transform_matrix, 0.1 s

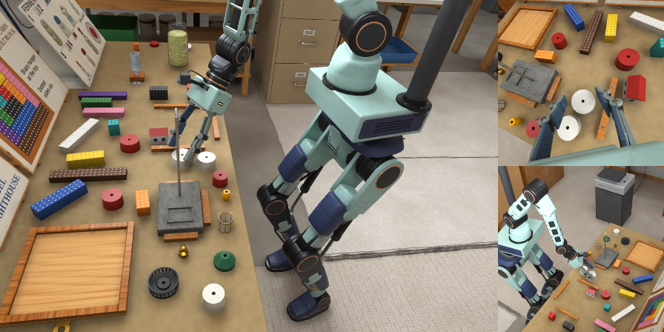R 494 -13 55, 52 20 -83, 36 -93 0, 68. Camera 643 755 644, -32 -70 -64, -94 34 9
matrix: 0.774 0.365 0.517 0.494 0.304 -0.931 0.201 -0.013 0.555 0.002 -0.832 0.055; gripper: 0.068

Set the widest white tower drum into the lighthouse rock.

matrix: 0.775 0.364 0.516 0.493 0.304 -0.931 0.200 -0.015 0.554 0.002 -0.833 0.042
